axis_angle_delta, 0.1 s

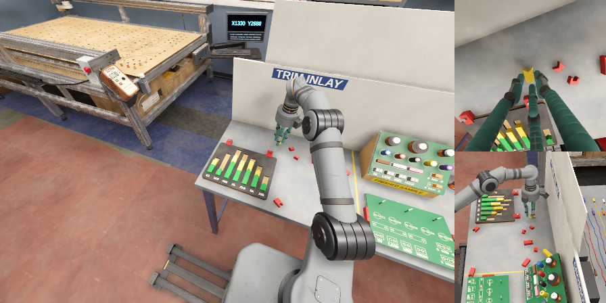R 680 159 37, 1 0 -100, 40 -91 1, 27. Base. Camera 12 196 680, 60 23 -77, 35 -94 0

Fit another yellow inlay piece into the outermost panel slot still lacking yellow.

position: 0.0 0.0 0.7; rotation: -0.44 0.67 0.60 0.1; gripper: 2.4
base: 0.0 0.0 0.0
